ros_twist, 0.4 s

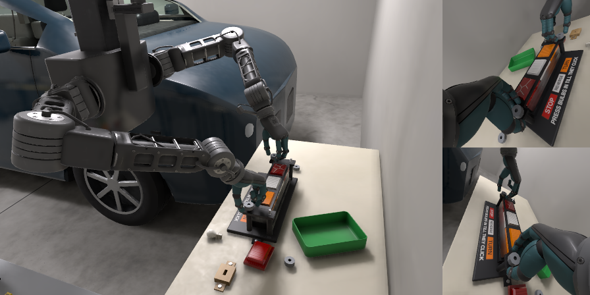R 540 -171 964, 2 -1 -100, 52 85 1, 34, tips 15 22 124, 24 71 125, 6 72 125, -10 40 66. L 537 131 964, -1 1 -100, -85 53 1, 35, tips 15 -22 124, 24 -72 126, 6 -71 125, -10 -40 66. Base. Camera 770 -866 1517, -36 82 -45, 93 37 -6

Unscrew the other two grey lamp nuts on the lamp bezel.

right_twist: {linear: {x: -0.003, y: 0.000, z: 0.000}, angular: {x: 0.01, y: 0.01, z: -1.08}}
right_gripper: {position: 0.034}
right_thumb: {thumb_x: 0.000, thumb_y: 0.000, thumb_z: 0.000}
right_index: {index_x: 0.000, index_y: 0.000, index_z: 0.000}
right_middle: {middle_x: 0.000, middle_y: 0.000, middle_z: 0.000}
right_ring: {ring_x: 0.000, ring_y: 0.000, ring_z: 0.000}
left_twist: {linear: {x: 0.001, y: -0.001, z: 0.000}, angular: {x: 0.01, y: 0.00, z: -1.07}}
left_gripper: {position: 0.034}
left_thumb: {thumb_x: 0.000, thumb_y: 0.000, thumb_z: 0.000}
left_index: {index_x: 0.000, index_y: 0.000, index_z: 0.000}
left_middle: {middle_x: 0.000, middle_y: 0.000, middle_z: 0.000}
left_ring: {ring_x: 0.000, ring_y: 0.000, ring_z: 0.000}
cmd_vel: {linear: {x: 0.000, y: 0.000}, angular: {z: 0.000}}
